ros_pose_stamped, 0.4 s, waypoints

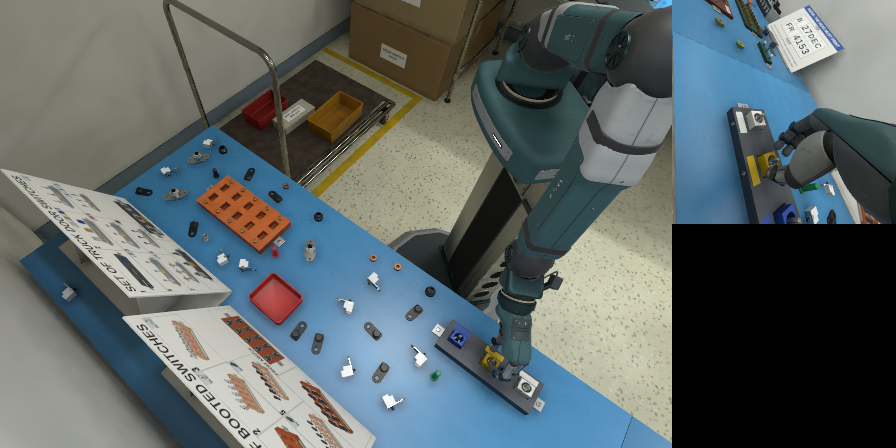R 210 477 60, 11 5 -99, 20 98 7, 25, tips 15 27 125, 24 67 126, 6 67 125. Base. Camera 579 613 870, -10 -52 -85, -99 15 2
pose: {position: {x: 0.2104, y: 0.4767, z: 0.0602}, orientation: {x: 0.102, y: 0.993, z: 0.031, w: 0.055}}
gripper: {position: 0.0253}
thumb: {thumb_x: 0.0150, thumb_y: 0.0266, thumb_z: 0.1247}
index: {index_x: 0.0242, index_y: 0.0668, index_z: 0.1260}
middle: {middle_x: 0.0063, middle_y: 0.0670, middle_z: 0.1254}
base: {forward: 0.0000, left: 0.0000, turn_left: 0.000}

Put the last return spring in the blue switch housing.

pose: {position: {x: 0.2566, y: 0.4458, z: 0.0922}, orientation: {x: 0.159, y: 0.985, z: 0.029, w: 0.052}}
thumb: {thumb_x: 0.0150, thumb_y: 0.0259, thumb_z: 0.1248}
index: {index_x: 0.0242, index_y: 0.0667, index_z: 0.1260}
middle: {middle_x: 0.0063, middle_y: 0.0672, middle_z: 0.1253}
base: {forward: 0.0000, left: 0.0000, turn_left: 0.001}
